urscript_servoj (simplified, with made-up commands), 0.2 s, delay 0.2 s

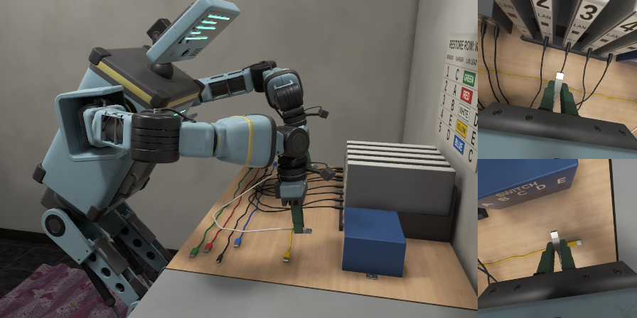R joints 130 46 -103 92 -91 76 -133, 596 -276 72, 16 0 -99, -1 -100 -1, 13. L joints 138 16 -102 90 -93 79 -104, 583 39 138, 31 2 -95, 3 -100 -2, 13. Torso joints 333. Base. Camera 684 -1249 509, -23 94 -27, 97 24 1
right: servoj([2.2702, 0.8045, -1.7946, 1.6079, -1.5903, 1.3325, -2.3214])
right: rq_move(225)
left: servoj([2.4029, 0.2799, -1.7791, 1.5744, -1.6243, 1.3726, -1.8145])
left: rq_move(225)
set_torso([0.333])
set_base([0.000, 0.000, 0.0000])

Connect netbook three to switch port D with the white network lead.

right: servoj([2.1925, 0.6777, -1.7791, 1.3420, -1.5857, 1.2802, -2.4728])
right: rq_move(254)
left: servoj([2.3387, 0.1861, -1.7705, 1.3065, -1.6242, 1.3345, -2.0048])
left: rq_move(254)
set_base([0.000, 0.000, -0.0004])
